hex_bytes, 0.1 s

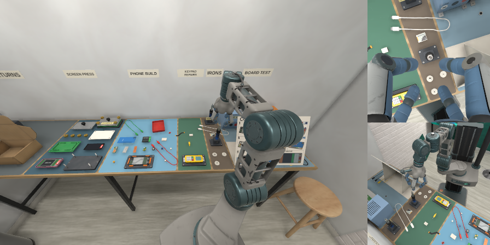R 221 433 576, 9 96 25, 47 18 -86, 56, tips 0 -38 157, 37 0 157, 0 37 158, -37 0 158. Camera 1499, 0 63 78, 100 0 0

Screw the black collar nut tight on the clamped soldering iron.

7C68357CC8858A87FAA76800800800800800800800800800800800800
